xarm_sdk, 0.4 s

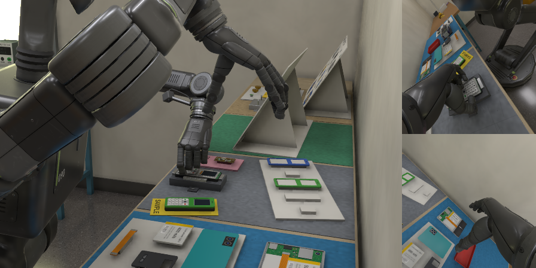R 431 -70 293, 0 0 -100, 100 0 0, 96, tips 15 -12 123, 21 106 124, 4 106 125, -13 107 122, -28 104 102. L 310 289 27, -2 1 -100, 21 98 0, 25, tips 16 -19 107, 17 -75 108, 6 -44 74, -10 -41 65, -22 -40 59. Base. Camera 409 -869 500, -6 95 -30, 100 6 2
right.set_servo_cartesian([431.3, -69.8, 292.6, -179.8, 0.1, 89.9])
right.set_gripper_position(850)
right.move_thumb(15.0, -12.0, 123.1)
right.move_index(21.1, 105.6, 124.2)
right.move_middle(4.0, 106.3, 125.3)
right.move_ring(-12.5, 106.7, 121.6)
right.move_little(-28.1, 104.3, 102.2)
left.set_servo_cartesian([309.9, 288.8, 27.0, 179.9, -1.1, 167.9])
left.set_gripper_position(219)
left.move_thumb(16.3, -19.4, 106.6)
left.move_index(16.8, -74.7, 107.9)
left.move_middle(6.1, -43.6, 73.9)
left.move_ring(-10.1, -41.2, 64.8)
left.move_little(-22.0, -40.3, 58.5)
base.move(0.0, 0.0, 0.0)

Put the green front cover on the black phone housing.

right.set_servo_cartesian([430.9, -69.8, 292.8, -179.8, 0.2, 89.9])
left.set_servo_cartesian([330.7, 287.5, 49.1, 179.9, -0.7, 171.3])
left.set_gripper_position(306)
left.move_thumb(15.3, -13.4, 109.6)
left.move_index(14.8, -80.7, 110.9)
left.move_middle(6.1, -43.6, 74.1)
left.move_ring(-10.1, -40.2, 65.7)
left.move_little(-21.0, -39.3, 59.4)
base.move(0.0, -0.1, 0.0)
